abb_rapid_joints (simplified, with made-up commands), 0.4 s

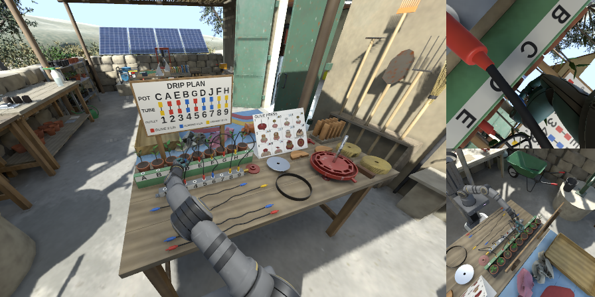R joints -34 64 -28 61 77 -29 -128, 751 85 960, 59 -80 -14, 80 60 -5, 1, tips 16 28 90, 16 47 91, 6 37 53. Torso joints 523. Base. Head -20 34. Camera 23 130 1514, 78 -28 -57, -34 -94 0
MoveAbsJ [-33.6,64.2,-27.7,61.4,77.0,-29.5,-128.1], v10, fine, tool0;
g_MoveTo 1.3;
Set_thumb [15.8,28.4,90.2];
Set_index [15.7,47.2,91.1];
Set_middle [5.5,37.4,52.8];
Set_torso [523.3];
Set_base [0.0,0.0,0.0];
Set_head [-19.8,34.5];

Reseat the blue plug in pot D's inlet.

MoveAbsJ [-33.5,65.6,-27.6,60.8,76.5,-29.9,-127.1], v20, fine, tool0;
g_MoveTo 0.6;
Set_thumb [16.8,43.2,82.2];
Set_index [18.7,32.1,80.8];
Set_middle [5.5,37.4,52.7];
